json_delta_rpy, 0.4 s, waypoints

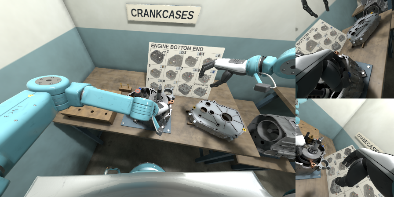R 472 -277 301, 22 19 -96, 74 60 29, 48, tips 15 15 125, 21 78 125, 4 78 126. L 376 -71 130, 0 -1 -100, -71 70 0, 6, tips 17 -32 103, 18 -64 108, 7 -43 74. Base. Camera 140 -1 601, 61 -1 -79, -2 -100 0

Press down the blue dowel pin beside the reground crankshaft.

{"right": {"position": {"x": 0.9, "y": -0.3, "z": -0.3}, "thumb": {"thumb_x": 0.1, "thumb_y": -0.2, "thumb_z": 0.0}, "index": {"index_x": 0.0, "index_y": 0.2, "index_z": 0.5}, "middle": {"middle_x": 0.0, "middle_y": 0.1, "middle_z": 0.2}}, "left": {"position": {"x": 0.3, "y": 1.6, "z": -8.2}, "rotation": {"roll": 0.2, "pitch": 0.0, "yaw": 0.1}, "grip": 0.12, "thumb": {"thumb_x": 1.2, "thumb_y": 5.9, "thumb_z": 7.9}, "index": {"index_x": 0.0, "index_y": 0.0, "index_z": -0.1}, "middle": {"middle_x": 0.0, "middle_y": -0.1, "middle_z": 0.2}}, "base": {"forward": 0.1, "left": 0.1, "turn_left": 0.0}}
